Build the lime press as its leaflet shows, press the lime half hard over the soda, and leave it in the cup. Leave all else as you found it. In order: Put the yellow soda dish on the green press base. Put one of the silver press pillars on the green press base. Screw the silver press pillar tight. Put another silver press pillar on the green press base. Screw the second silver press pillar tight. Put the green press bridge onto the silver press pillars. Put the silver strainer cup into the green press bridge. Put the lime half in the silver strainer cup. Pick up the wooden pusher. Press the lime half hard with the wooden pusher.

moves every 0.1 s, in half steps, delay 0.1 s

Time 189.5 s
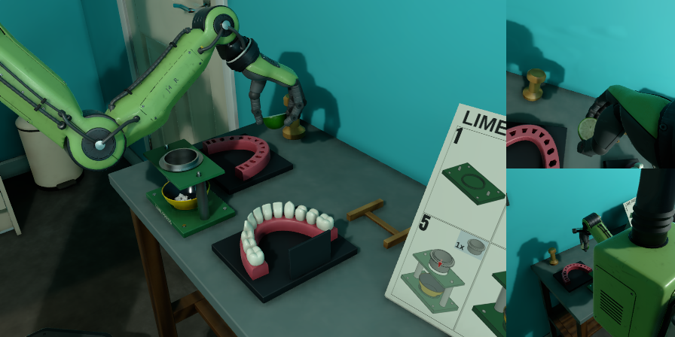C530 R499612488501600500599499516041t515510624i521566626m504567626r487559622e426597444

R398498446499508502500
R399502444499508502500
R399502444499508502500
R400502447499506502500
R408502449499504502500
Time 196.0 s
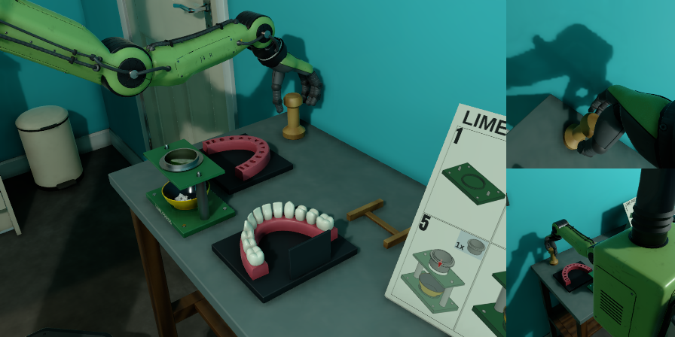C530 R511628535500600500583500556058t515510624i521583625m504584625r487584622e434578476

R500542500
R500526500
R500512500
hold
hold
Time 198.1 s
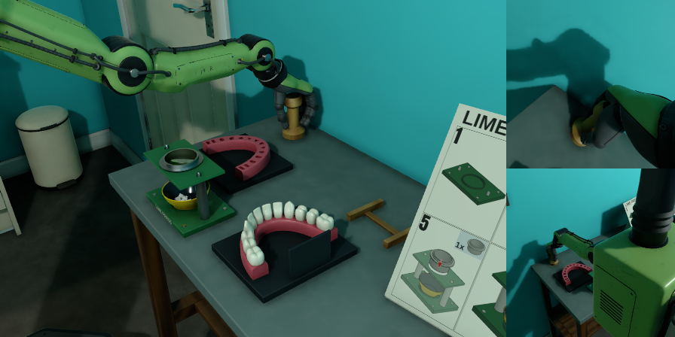C530 R511637535500600500583500556024t515525625i521565626m504564625r487562622e434577477

Rt500507498i500496499m500498499r500497500
Rt501518495i500491497m501496498
Rt502528491i499486496m501495497
Rt502522494i499489497
Ri499488496m500493497
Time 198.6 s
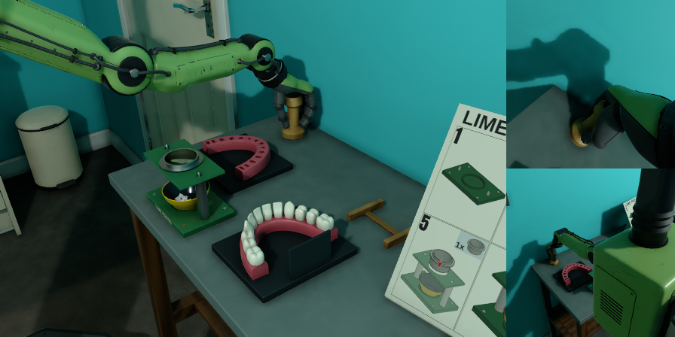C530 R511637535500600500583500556021t515527624i521563625m504563626r487557622e434577477

Ri500487496m500492497
Rt502521494
Rt502522493i499486495
R500498500
R499478502t503523492
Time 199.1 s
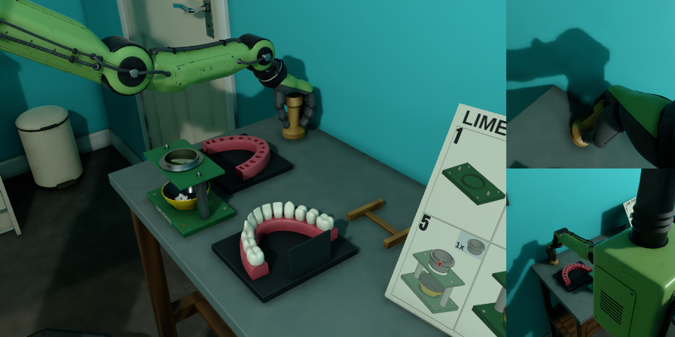C530 R511637535500600500583500556020t515528624i522563626m504563626r487557622e434577477

R498452499i499485495m501492496
R494424494501500498500t503524492
R486408485501502498500t503525491i499484494m501491496
R475406474t503527490i499483494m500490496
R464414462501504498500
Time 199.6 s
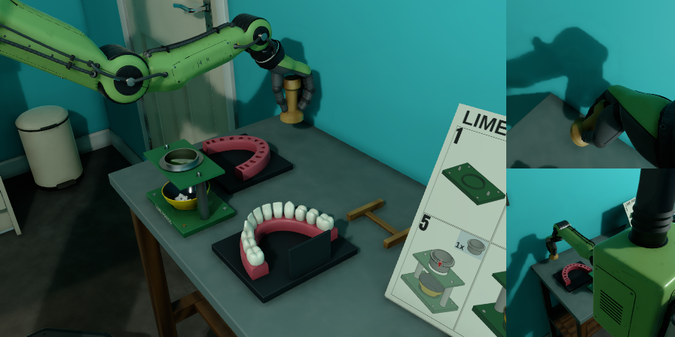C530 R510624534501600501583499556020t515528624i521564625m504563625r487557622e432581475

R454428450501504498500
R444440441501506498500
R436452434500508500500
R431464425500508500500
R427476422500510500500
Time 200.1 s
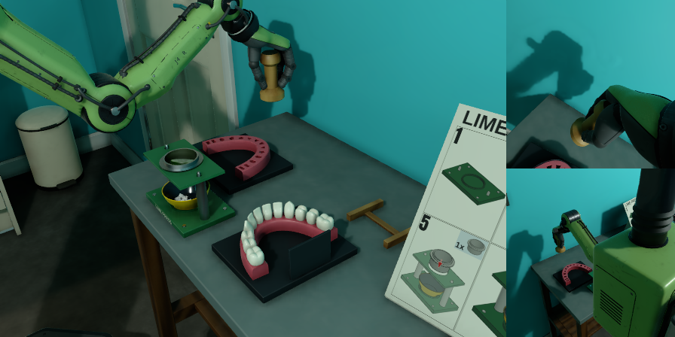C530 R498606520503600502585496552020t515529624i521564625m503562625r487557622e425592466

R429486425500510500500
R442492436499510502500
R456496451499508502500
R475500474
hold
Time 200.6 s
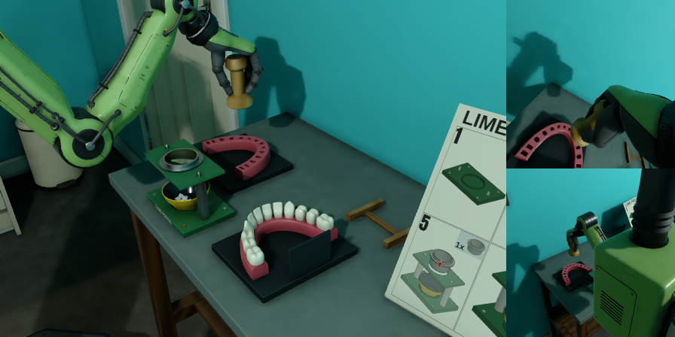C530 R482602503504600502589496545020t515529624i521564625m503562625r487557622e416601454

R500500500
hold
B499500499
B491500494
B476500486
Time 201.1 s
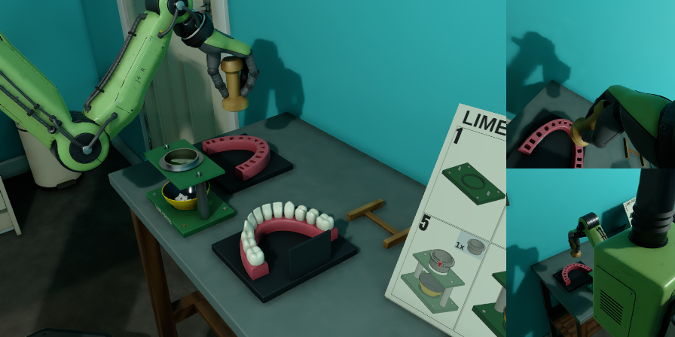C530 R480602502504600501590496544020t515529624i521564625m503562625r487557622e415602453

B460501476
R492492493501500498500 B449501470
R492494493 B445502468
B447501470
B456501475
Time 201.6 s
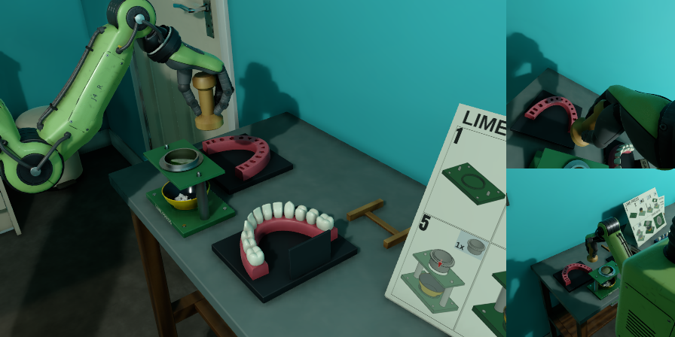C530 R466602479504600501593496537020t515529624i521564625m503562625r487557622e398601436

B471501484
R505502505
hold
hold
hold
